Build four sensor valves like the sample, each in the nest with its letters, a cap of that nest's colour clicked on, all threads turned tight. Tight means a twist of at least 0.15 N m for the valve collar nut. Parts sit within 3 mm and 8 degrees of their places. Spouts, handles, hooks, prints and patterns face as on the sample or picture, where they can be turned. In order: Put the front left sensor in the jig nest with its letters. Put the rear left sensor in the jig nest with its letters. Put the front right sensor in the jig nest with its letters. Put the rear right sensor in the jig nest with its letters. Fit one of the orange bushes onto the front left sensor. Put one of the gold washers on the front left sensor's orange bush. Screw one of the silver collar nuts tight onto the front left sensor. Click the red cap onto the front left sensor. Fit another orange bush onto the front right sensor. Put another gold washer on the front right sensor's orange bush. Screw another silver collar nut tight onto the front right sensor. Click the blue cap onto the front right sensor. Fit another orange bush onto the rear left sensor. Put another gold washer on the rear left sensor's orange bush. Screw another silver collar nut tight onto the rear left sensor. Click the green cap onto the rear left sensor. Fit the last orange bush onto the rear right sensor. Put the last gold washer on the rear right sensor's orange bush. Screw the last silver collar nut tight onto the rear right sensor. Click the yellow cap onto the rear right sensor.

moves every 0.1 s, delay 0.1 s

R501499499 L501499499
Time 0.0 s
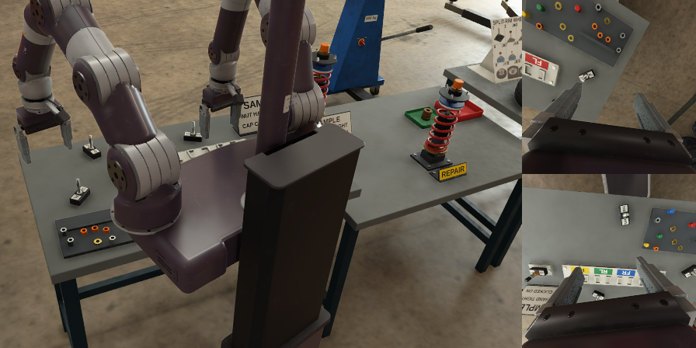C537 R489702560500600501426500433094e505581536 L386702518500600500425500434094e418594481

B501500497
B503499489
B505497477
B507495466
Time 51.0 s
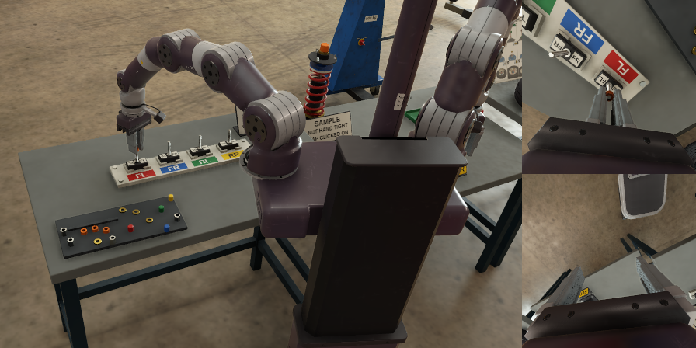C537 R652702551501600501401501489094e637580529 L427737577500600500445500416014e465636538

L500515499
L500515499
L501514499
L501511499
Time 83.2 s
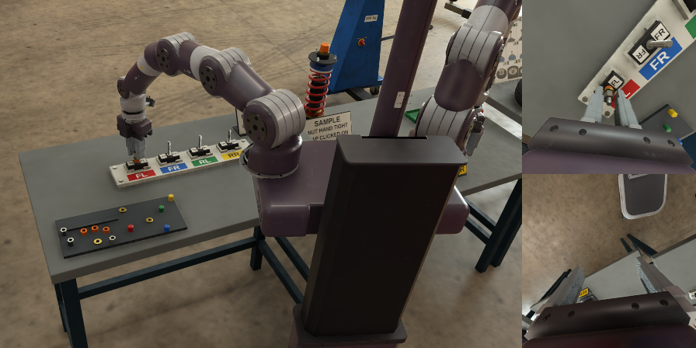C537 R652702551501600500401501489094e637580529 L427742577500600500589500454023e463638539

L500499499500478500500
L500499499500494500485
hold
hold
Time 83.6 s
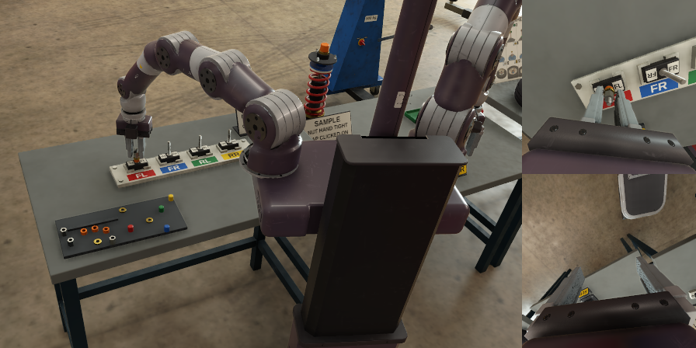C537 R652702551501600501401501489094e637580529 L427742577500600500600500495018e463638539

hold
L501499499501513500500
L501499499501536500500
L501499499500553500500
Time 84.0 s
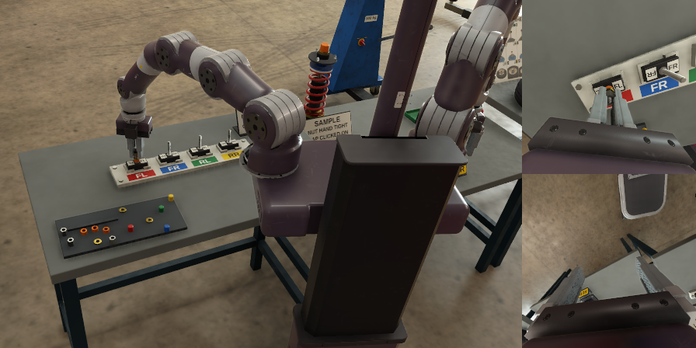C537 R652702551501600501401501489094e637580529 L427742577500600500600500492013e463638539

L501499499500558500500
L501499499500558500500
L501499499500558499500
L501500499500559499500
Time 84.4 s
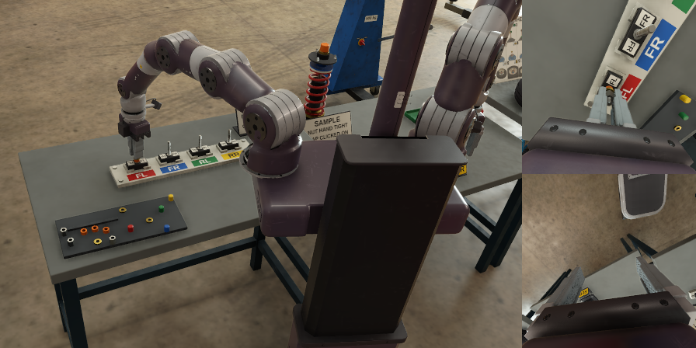C537 R652702551501600500401501489094e637580529 L427742577500600500567500425013e463638539

L501500499501559500500
L501500499501558500500
L501500499500558499500
L501500499500558499500
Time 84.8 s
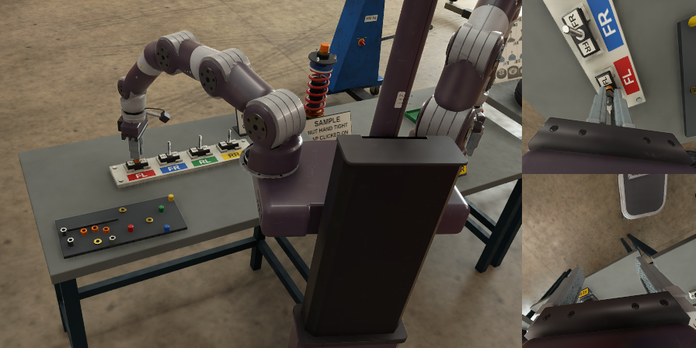C537 R652702551501600501401501489094e637580529 L427742577500600501475501403013e463638539

L501500499500558500500
L501500499500559500500
L501500499500559499500
L501500498500558499500
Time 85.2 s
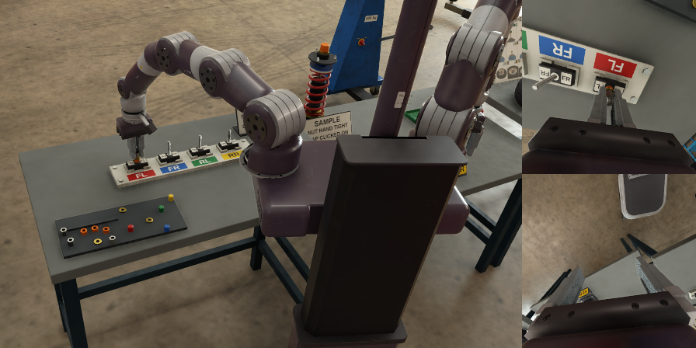C537 R652702551501600501401501489094e637580529 L427742577500600500410500457013e463638539

L501500498500558500500
L501500498500558500500
L501500499500558500500
L500500499500558500500
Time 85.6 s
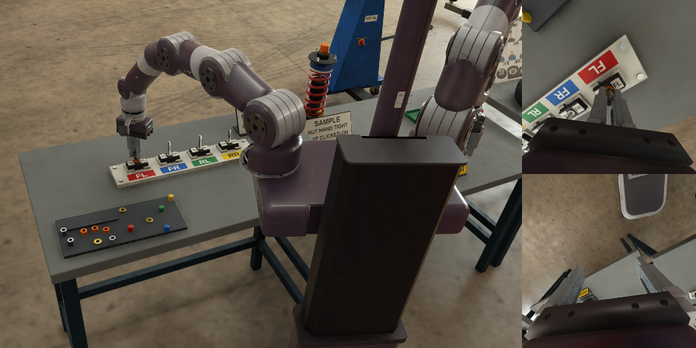C537 R652702551501600500401501489094e637580529 L427742577500600500405500531013e463638539

L500500499500559500500
L500500498500559500500
L500500499500558500500
L500500499500558500500
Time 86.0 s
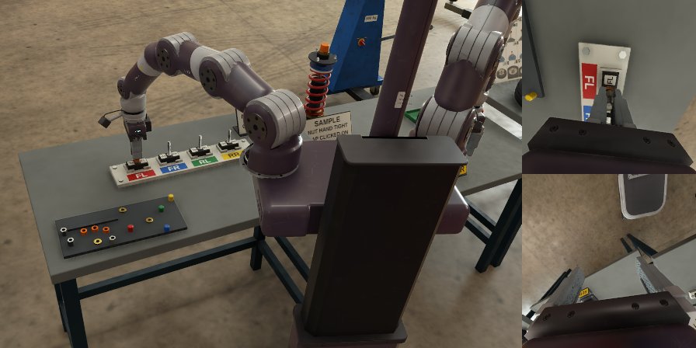C537 R652702551501600501401501489094e637580529 L427742577500600500473500596013e463639539

L500500499500558500500
L500500499500545500500
L500500499500522500500
hold
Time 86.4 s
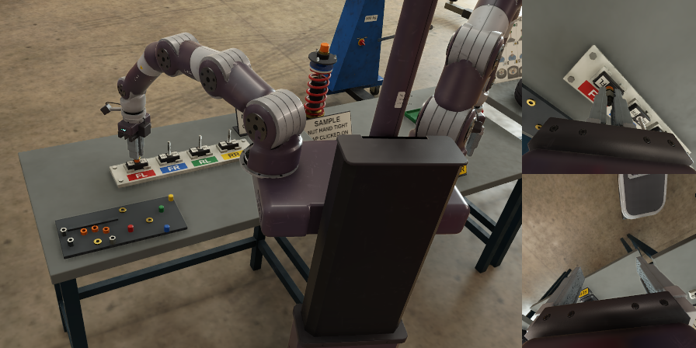C537 R652702551501600501401501489094e637580529 L427742577500600500550500586013e463639539

hold
L500500499500500501510
hold
hold
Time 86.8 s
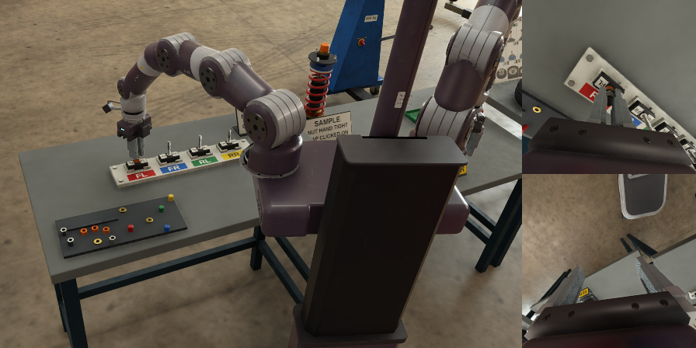C537 R652702551501600501401501489094e637580529 L427742577500600500555500583022e463639539

hold
L501499499500496500500
L501499499500475500500
L501498499500454500500
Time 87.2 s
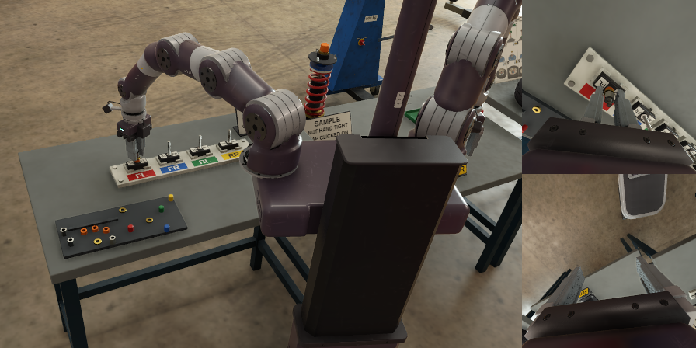C537 R652702551501600501401501489094e637580529 L427743577500600500553500585023e463639539

L500498499500444500500
L500499500500442500500
L501499499500441500500
L501499499500442500500
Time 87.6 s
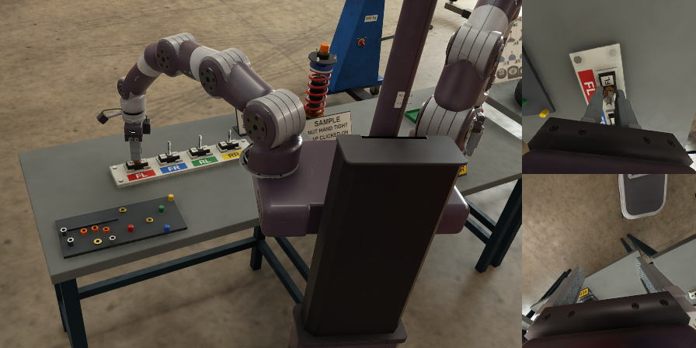C537 R652702551501600501401501489094e637580529 L427743577500600500480500598023e463639539

L501499499500442500500
L501499499500441500500
L501499499500442500500
L501499499500442500500
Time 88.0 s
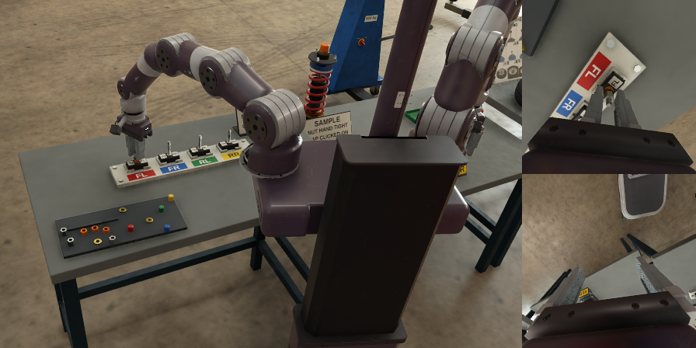C537 R652702551501600501401501489094e637580529 L427743577500600500418500557023e463639539

L500499499500442500500
L500499499500441500500
L501499499500441500500
L501498499500442500500
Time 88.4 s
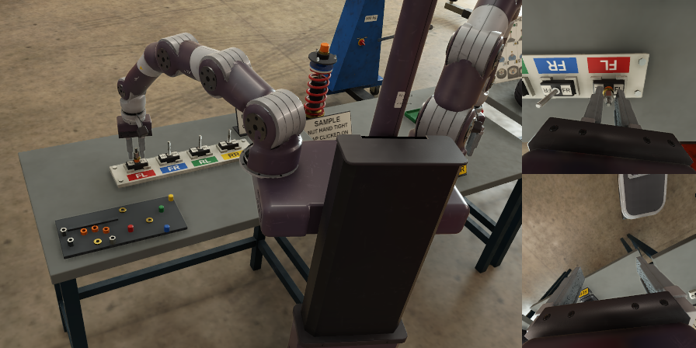C537 R652702551501600501401501489094e637580529 L427743577500600500407500463023e463639539

L501498499500442500500
L501499499500442500500
L501499500500442500500
L500499499500441500500
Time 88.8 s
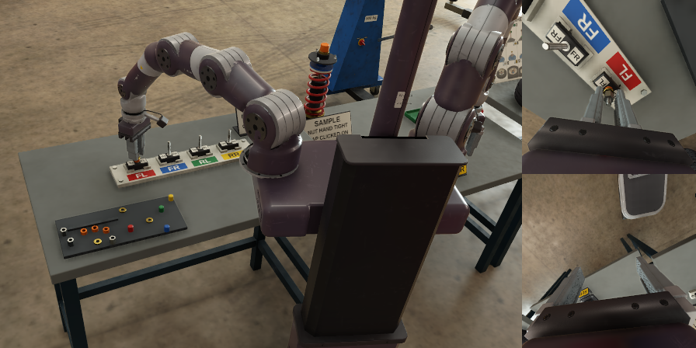C537 R652702551501600501401501489094e637580529 L427742577500600500468500405023e464639539

L500498499500441500500
L501499499500442500500
L501499499500442500500
L501499499500441500500
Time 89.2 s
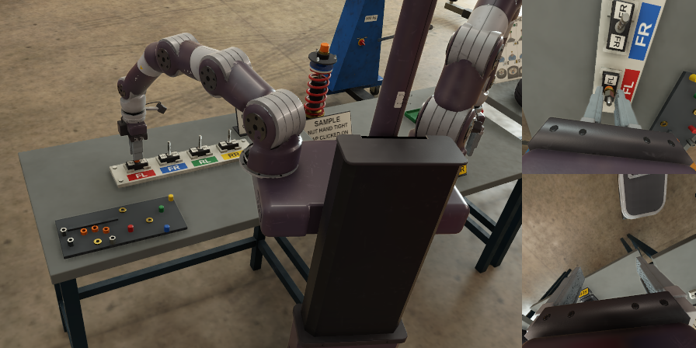C537 R652702551501600501401501489094e637580529 L427742577500600500543500410023e464639539

L500498499500441501500
L500498499500446501500
L501499500500466500500
L501499500500488500485
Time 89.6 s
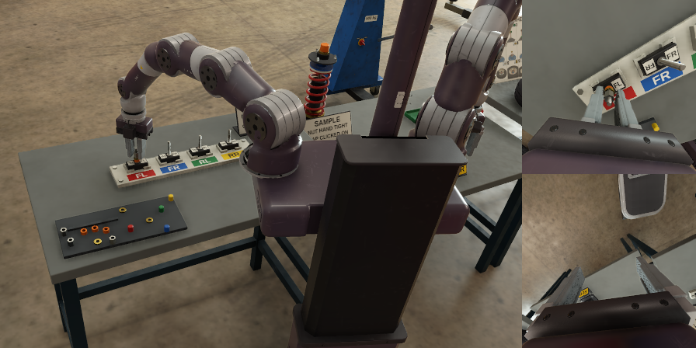C537 R652702551501600501401501489094e637580529 L427742577500600500597500475023e464639539

hold
L500499499501500500500
hold
L501499499500504500500
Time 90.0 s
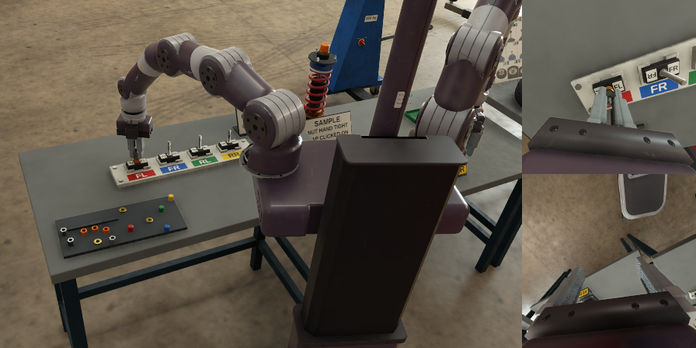C537 R652702551501600501401501489094e637580529 L427742577500600500600500494014e464639539

L501499499500524500500
L501499499500546500500
Re500500499 L501499499500556500500e498498502
L501499499500558500500
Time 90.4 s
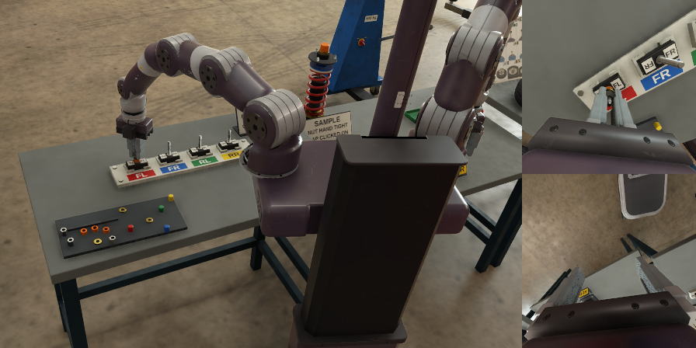C537 R652702551501600501401501489094e637580529 L427742577500600500592500461013e464639539

L501499499500559499500
L501499498500559499500
L501499499501558500500
L501500499500558500500
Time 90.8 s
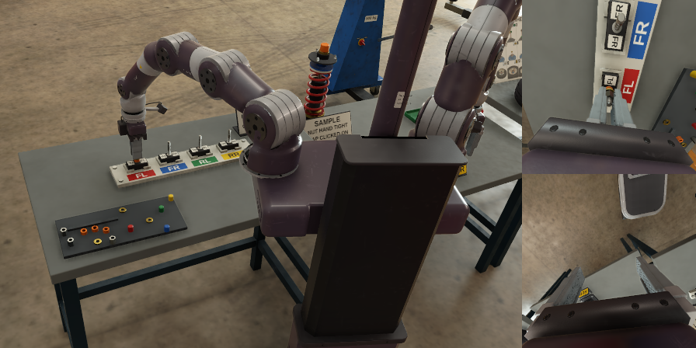C537 R652702551501600501401501489094e636580529 L427742577500600500529500404013e463638539

L501500499500558500500
L501500499500558499500
L501500499500558499500
L501500499500558499500
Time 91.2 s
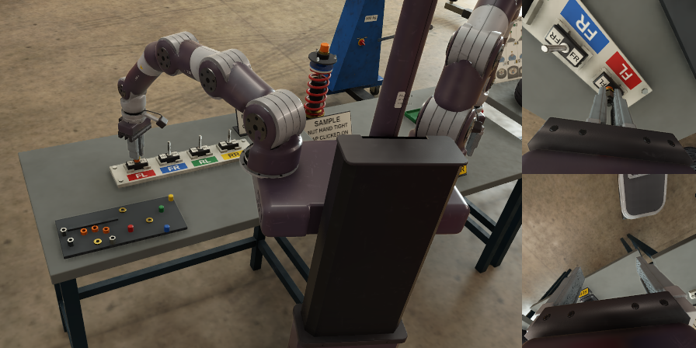C537 R652702551501600501401501489094e636580529 L427742577500600500446500416013e463639539

L501500498500558500500
L501500498500558500500
L501500499500558499500
L501500499500554499500
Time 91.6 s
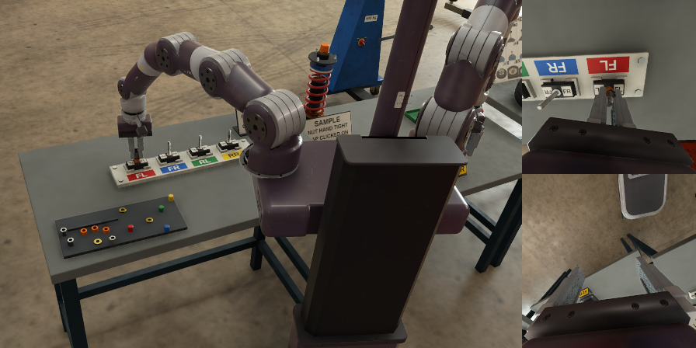C537 R652702551501600501401501489094e636580529 L427743577500600500401500487013e463639539

L501500498500534500500
L501500498500513500500
hold
hold
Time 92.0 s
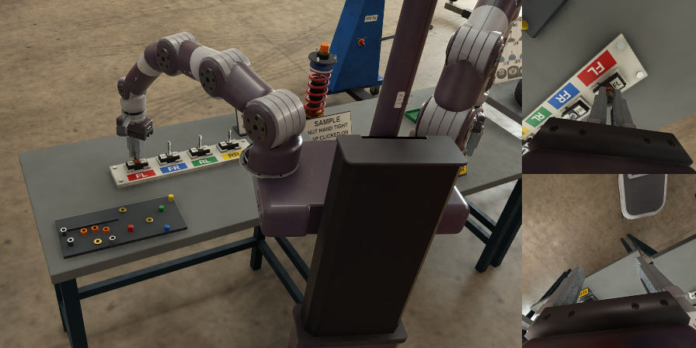C537 R652702551501600501401501489094e636580529 L427743577500600500407500538013e463639539

L501500499499524500500
L501500499499548500500
L501500499500557500500
L500500499500558500500
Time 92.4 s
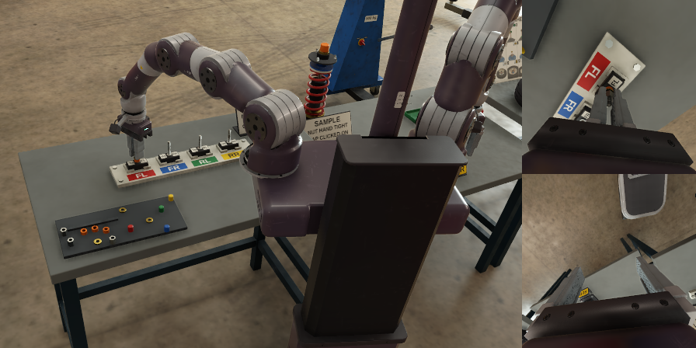C537 R652702551501600501401501489094e636580529 L427743577500600500426500568013e463639539

L500500499500559500500
L500500499500559500500
L500500499500558500500
L500500499500554500500
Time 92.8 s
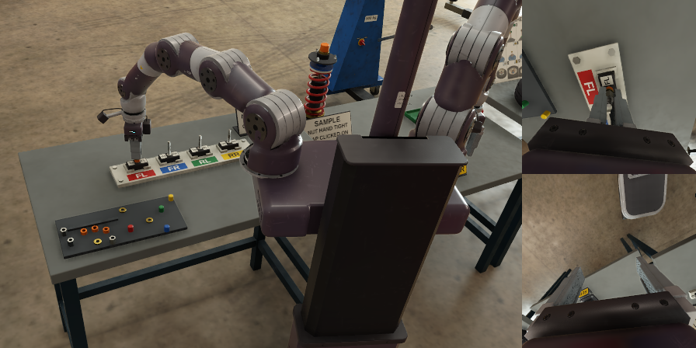C537 R652702551501600501401501489094e636580529 L427743577500600500505500600013e463639539

L500500499500534500500
L500500499500513500500
hold
hold
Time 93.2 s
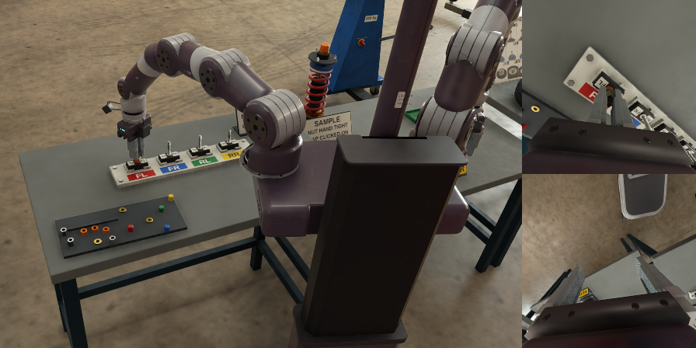C537 R652702551501600501401501489094e636580529 L427743577500600500554500584013e463639539

L500500499500499500510
hold
L500499499
L501498499500500501500
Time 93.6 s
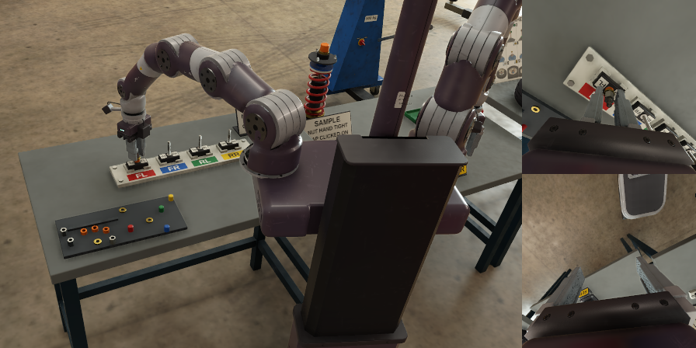C537 R652702551501600500401501489094e636580529 L427743577500600500554500584023e463640539

L501498499500496501500
L500498500500476500500
L500499499500454500500
L500499499500444500500
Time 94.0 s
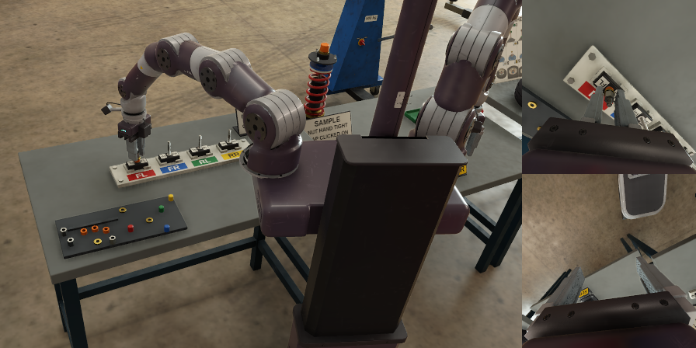C537 R652702551501600501401501489094e636580529 L427743577500600500541500591023e463639539

L501498499500442500500
L501498499500441501500
L501499499500441501500
L501499500500442500500
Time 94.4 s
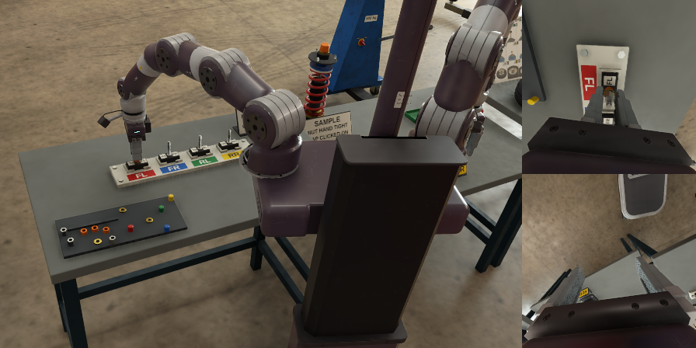C537 R652702551501600501401501489094e636580529 L427743577500600500458500591023e463639539

L501499499500442500500
L500499499500442500500
L500499499500442500500
L501499499500442500500
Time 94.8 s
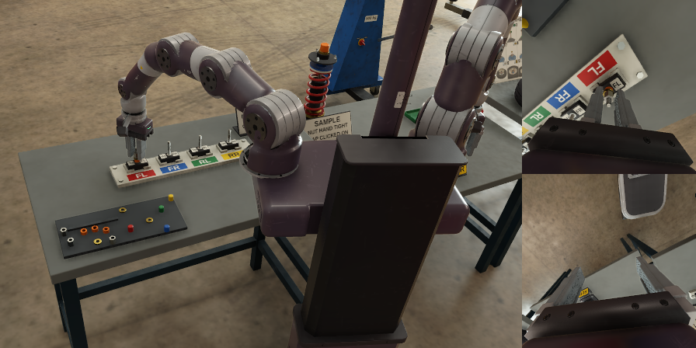C537 R652702551501600501401501489094e636580529 L427743577500600500403500526023e464639539

L501499499500442500500
L501498499500441500500
L501498499500441500500
L501499499500441500500
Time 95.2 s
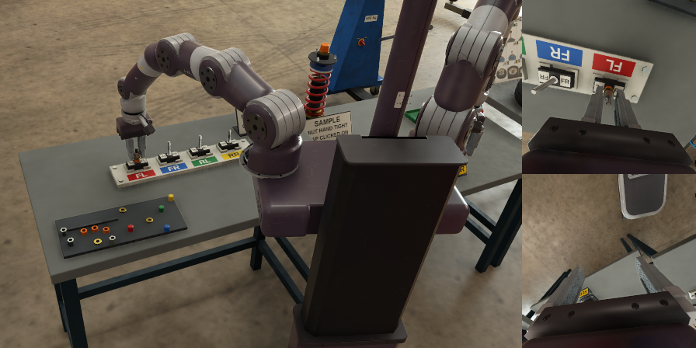C537 R652702551501600501401501489094e636580529 L427743577500600500412500452023e464639539

L501499499500442500500
L501499499500442500500
L500498499500442500500
L500499499500441500500
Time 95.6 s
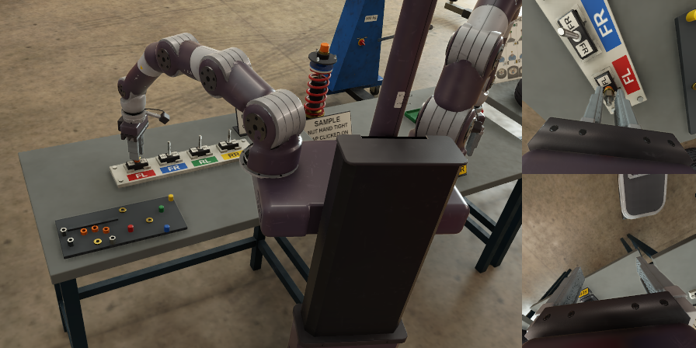C537 R652702551501600501401501489094e636580529 L427742577500600500491500400023e464639539

L501499499500442501500
L501499499500442501500
L501498500500442500500
L500498499500441500500
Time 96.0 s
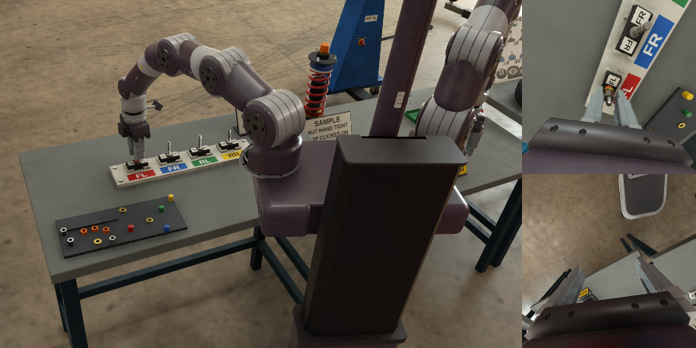C537 R652702551501600501401501489094e636580529 L427743577500600500571500429023e464639539

L500498499500445501500
L500499499500466501500
L501499499501488500485
hold
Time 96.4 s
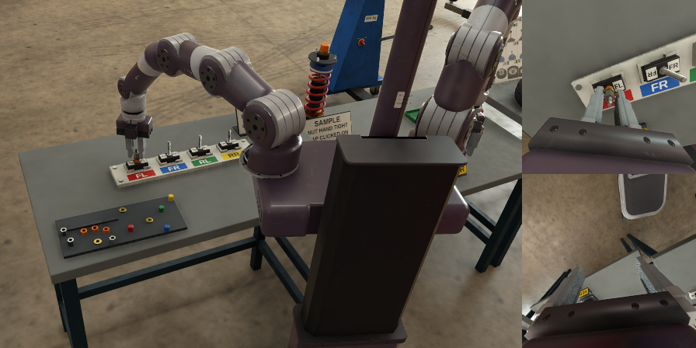C537 R652702551501600501401501489094e636580529 L427742577500600500600500491023e464639539

hold
hold
L501499500500504500500
L501499500500524500500
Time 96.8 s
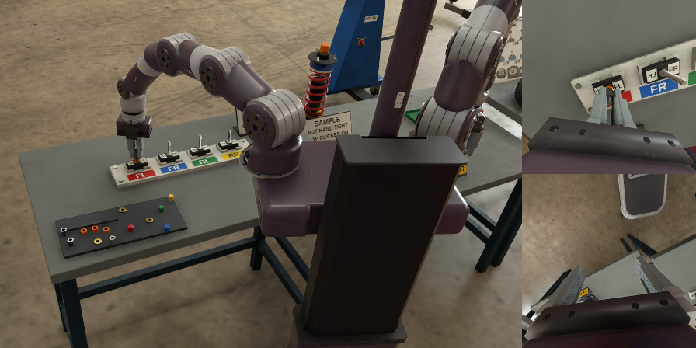C537 R652702551501600501401501489094e636580529 L427742577500600500600500495013e464639539

L500499499500546500500
L501499499500557500500
Re499500500 L501499499500558500500e498498502
L501499499500558499500
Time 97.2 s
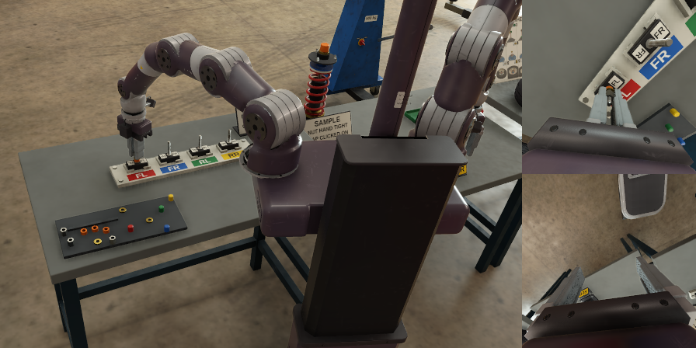C537 R652702551501600501401501489094e636580529 L427742577500600500582500443013e464639539

Re502499503 L501499499500559499500
L501499499501559499500
L501500499501555500500
L501500499500534500500
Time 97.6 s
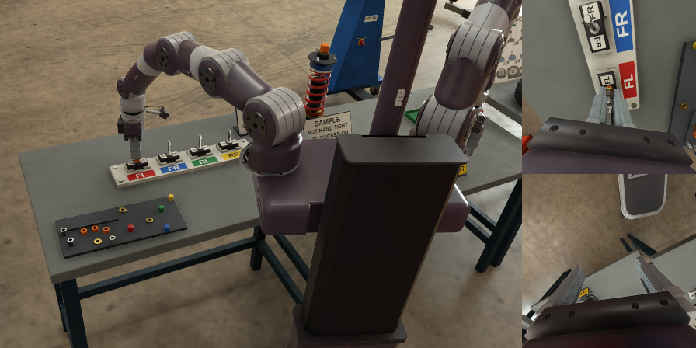C537 R652702551501600501401501489094e637580529 L427742577500600500508500400013e463638539

hold
hold
hold
L501499499500524500500
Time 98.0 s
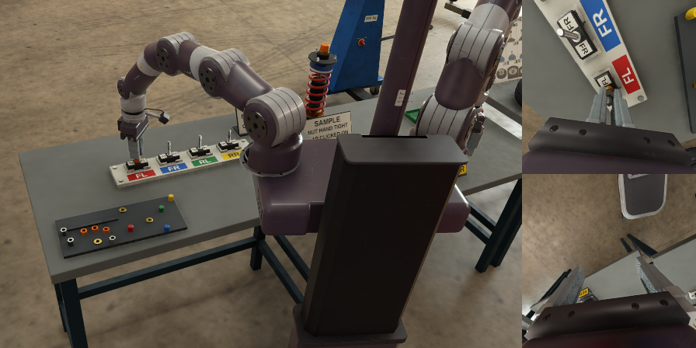C537 R652702551501600501401501489094e637580529 L427742577500600500479500402013e463639540

L501499499500549499500
L501499499500557499500
L501500498500558500500
L501500498500558500500
